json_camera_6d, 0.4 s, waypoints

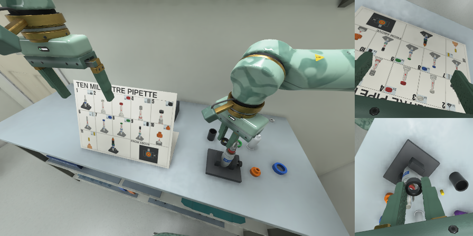R 144 66 353, 0 71 70, -55 -58 59, 22. L -228 -60 296, 0 71 70, -99 -8 8, 110. Base. Camera 485, 0 -71 -70
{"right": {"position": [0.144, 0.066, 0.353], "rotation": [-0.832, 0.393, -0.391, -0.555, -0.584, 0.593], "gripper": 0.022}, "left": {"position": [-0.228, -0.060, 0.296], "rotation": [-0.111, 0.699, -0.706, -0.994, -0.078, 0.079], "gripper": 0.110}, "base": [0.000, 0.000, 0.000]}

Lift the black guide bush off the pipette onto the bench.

{"right": {"position": [0.074, 0.160, 0.428], "rotation": [-0.890, 0.320, -0.325, -0.456, -0.624, 0.634], "gripper": 0.000}, "left": {"position": [-0.228, -0.060, 0.296], "rotation": [-0.111, 0.699, -0.706, -0.994, -0.078, 0.079], "gripper": 0.110}, "base": [0.000, 0.000, 0.000]}
